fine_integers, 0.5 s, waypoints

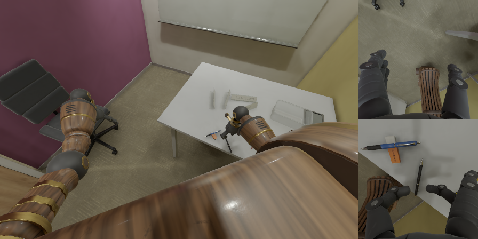R 439 -474 74, 0 -4 -100, 5 -100 4, 30, tips 0 -25 129, 23 98 133, 0 23 131, -23 98 133. L 699 236 178, 0 0 -100, 0 -100 0, 126, tips 0 76 145, 23 -74 147, 0 -74 147, -23 -74 147. Camera 119 -25 856, 56 -20 -80, -34 -94 0
43932,-47440,7407,31045,744,39,2986,0,-2494,12861,2303,9764,13349,0,2262,13089,-2303,9841,13284,69931,23618,17765,31414,-27,0,12610,0,7575,14485,2303,-7410,14652,0,-7410,14652,-2303,-7410,14652

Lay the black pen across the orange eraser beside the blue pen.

42767,-48090,6504,31284,-2826,-35,2951,0,-2442,12954,2303,10244,12881,0,2274,13080,-2303,10193,12933,70056,23507,17765,31420,1,-4,12610,0,7576,14485,2303,-7410,14652,0,-7410,14652,-2303,-7410,14652
